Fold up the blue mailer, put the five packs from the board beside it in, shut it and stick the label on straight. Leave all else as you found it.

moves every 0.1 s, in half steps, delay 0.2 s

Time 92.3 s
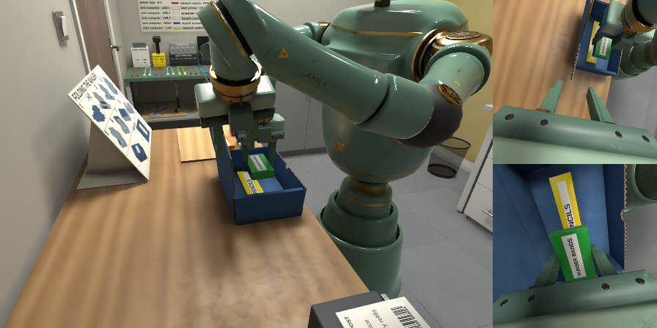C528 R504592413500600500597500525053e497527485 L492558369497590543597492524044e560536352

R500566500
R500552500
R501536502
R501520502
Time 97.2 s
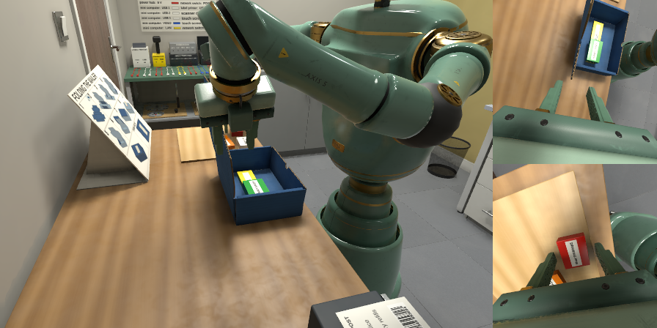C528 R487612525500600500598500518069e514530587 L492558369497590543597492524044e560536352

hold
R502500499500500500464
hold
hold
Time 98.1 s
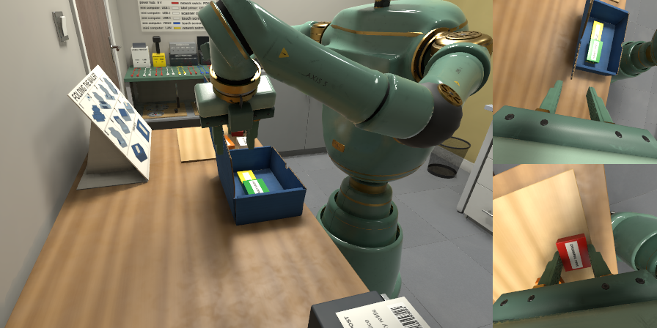C528 R487613525500600500598500518044e514530586 L492558369497590543597491524044e560536352

R498442422500498500500e445472452
R496460403500496500500e429474429
R496466397
R504472397500498500500
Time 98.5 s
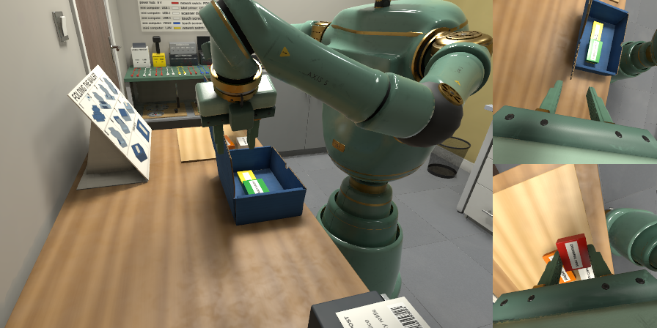C528 R487599516500600500598500519044e509526582 L492557370497590543597492524044e560536352

R506478397498496501500
R509484394498496501500
R512486395
R518492395500498500500
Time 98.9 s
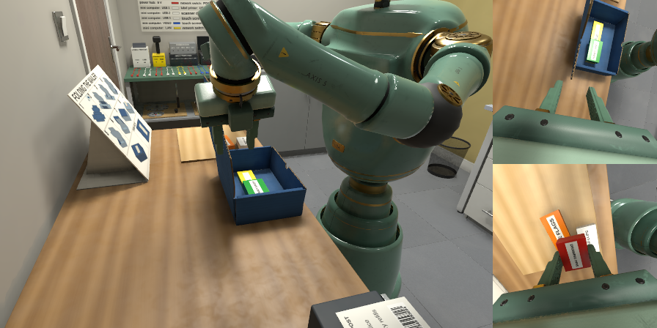C528 R487593494500600501598500521044e495523564 L492557370497590543597492524044e560536352

R521496396497496500500e472498396
R524500396497496500500
R525500397498496501500
R526500396
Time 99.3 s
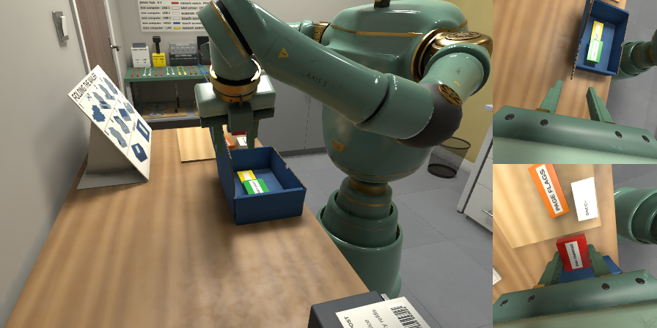C528 R490591472500600501597500523044e487522542 L492558369497590543597492524044e560536352

R525500395
R524500396
R523500404
R515500439
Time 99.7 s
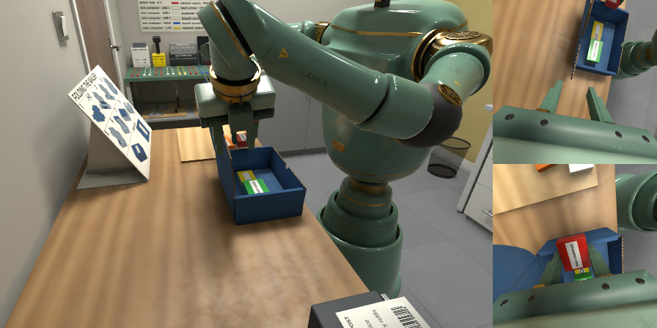C528 R496591450500600501597500525044e486523520 L492558369497590543597491524044e560536352

hold
hold
hold
hold
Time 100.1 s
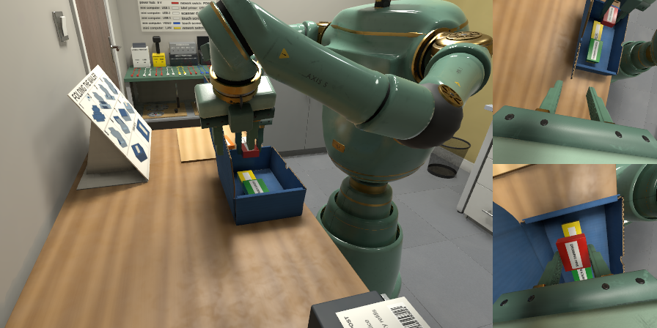C528 R499592436500600501597500525044e488524507 L492558369497590543597492524044e560536352

hold
R500528500
R500556500
R500570500
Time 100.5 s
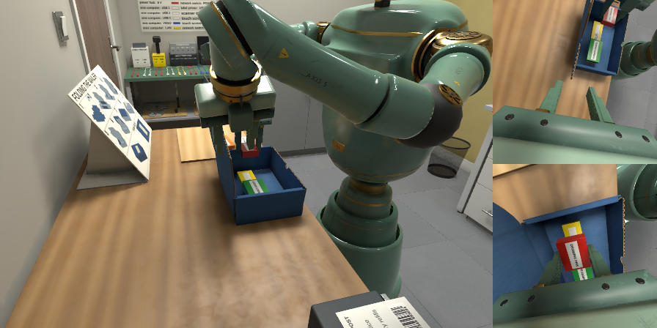C528 R499592436500600500597500525044e488525507 L492558369497590543597492524044e560536352

R498566501
R501552502
R501536502
R501520502
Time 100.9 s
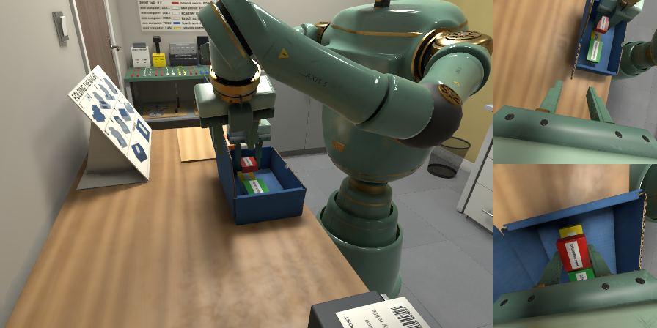C528 R498605436500600501597500525044e488533506 L492558369497590543597491524044e560536352

R500510500498500501514
R500502500500500500510
R501500502
hold
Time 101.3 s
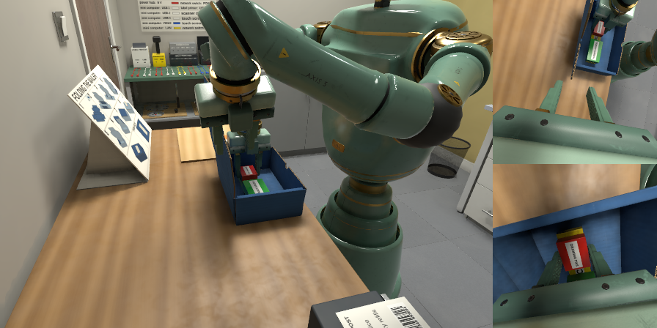C528 R498610436500600500597500524058e489536506 L492558369497590543597492524044e560536352

R503492500
R503454500
R501416504
R495408525
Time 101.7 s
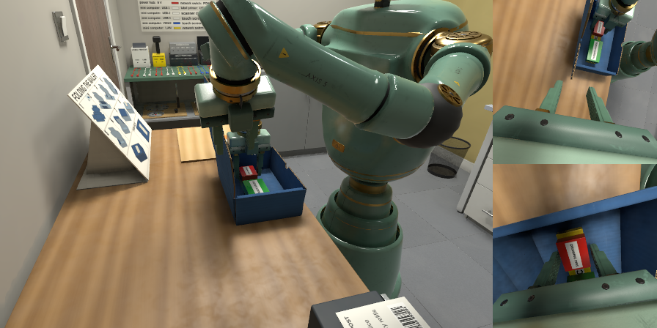C528 R499610436500600501597500524054e489536505 L492558369497590543597491524044e560536352

R490426552500500500518
R483456581
R480484599
R479496607e496486603
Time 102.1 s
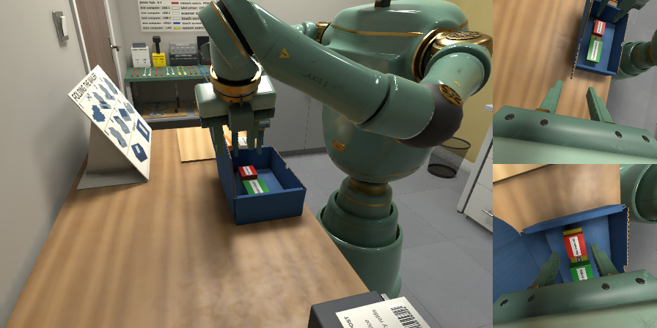C528 R498593442500600500597500525071e487526512 L492558369497590543597492524044e560536352

R479498610e505486607
R479498610e513490608
R479500610502498499500e521494612
R477502609502494499500e528494604
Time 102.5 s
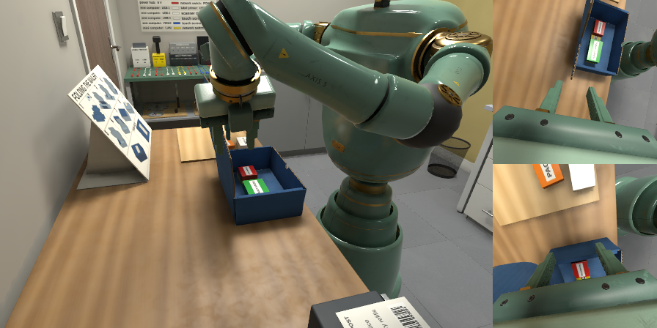C528 R493591463499600500597501525072e486522534 L492558369497590543597491524044e560536352

R475506605502492499500
R467522599502490499500
R457540589502490499500
R450552582503490500500
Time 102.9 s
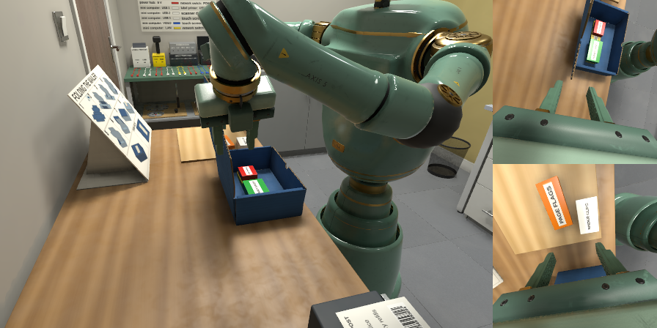C528 R488591485500600499596500528072e492522556 L492558369497590543597491524044e560536352

R450552572501492502500
R467534545
hold
hold
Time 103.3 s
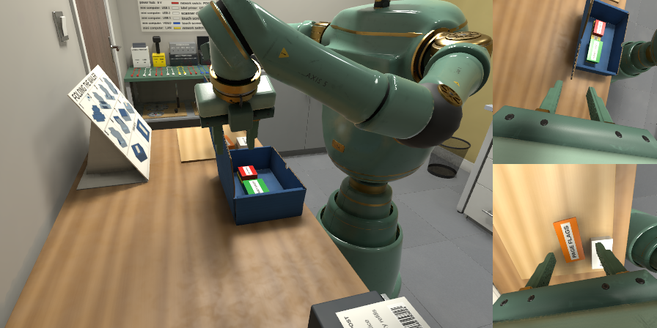C528 R478601503500600500594500535072e498526569 L492558369497590543597492524044e560536352

R502498499
R500504500
R497524500
R496544498
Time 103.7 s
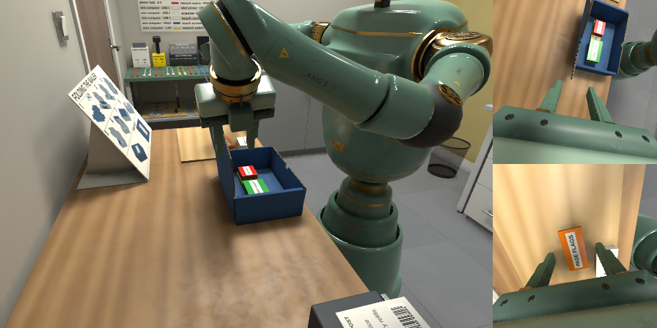C528 R477603505500600500594500535072e499526570 L492558369497590543597492524044e560536352

R496546498
R499536498e494510489
R500520500
R501510502
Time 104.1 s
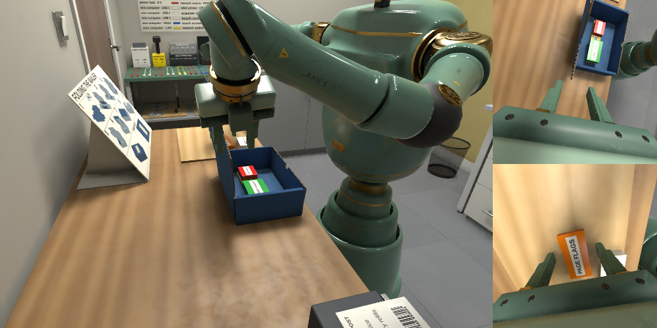C528 R476610504500600500594500535072e498530568 L492558369497590543597491524044e560536352

hold
hold
R500498500500500500464
hold
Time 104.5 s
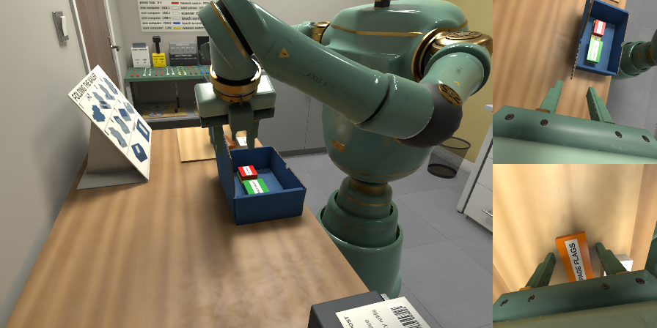C528 R476613504500600500594500535072e497530568 L492558369497590543597492524044e560536352

hold
hold
R503492500
R506454495
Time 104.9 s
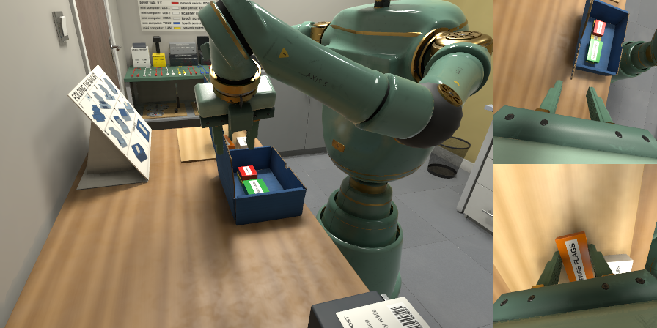C528 R475613504500600500594500535047e497530567 L492558369497590543597491524044e560536352

R511416488
R528410467500502500500
R544426443502506499500
R549444421502506499500
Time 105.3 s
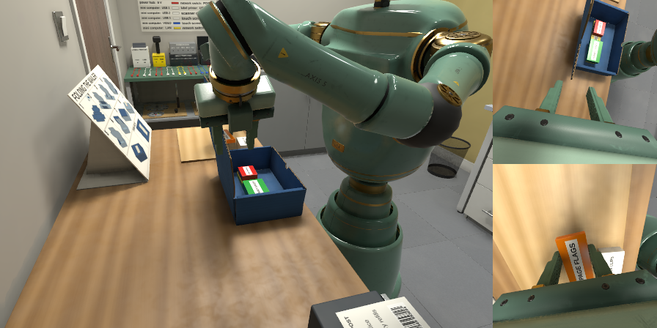C528 R476604503499600500594501535046e498527569 L492558370497590543597491524044e560536352

R546460411500506500500e465480428
R540478403499506498500e463488414
R534490395499506498500e465498400
R528498392e471506395
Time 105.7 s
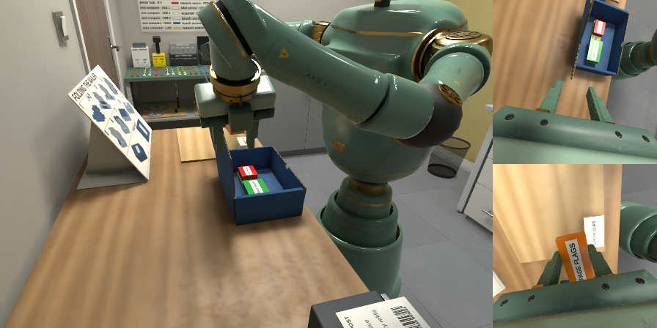C528 R486592488499600501595500531046e493522558 L492558369497590543597491524044e560536352

R528500392498504501500e479508391
R528502395498506501500e487510395
R527502393498506501500e495510393
R524500393
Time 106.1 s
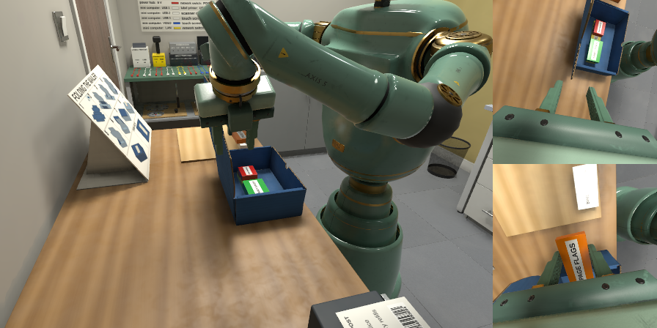C528 R492591466500600501596500528046e486522536 L492558369497590543597492524044e560536352

R525500392
R527502393
R525502392
R525500392
